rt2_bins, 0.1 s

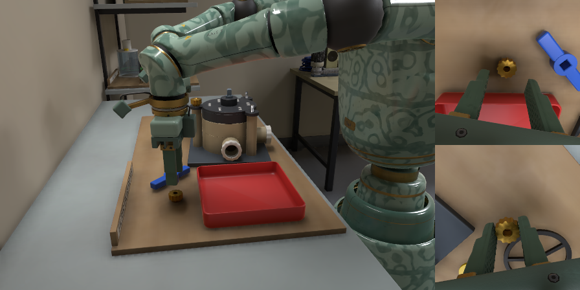R 636 -134 68, -1 0 -100, 82 -58 -1, 27. L 634 246 74, 0 -2 -100, -20 -98 2, 44. Base. Camera 621 858 372, -11 -92 -37, -99 12 -2

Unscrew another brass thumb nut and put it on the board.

0 128 128 119 128 128 128 255 128 128 128 128 128 128 154 128 128 128
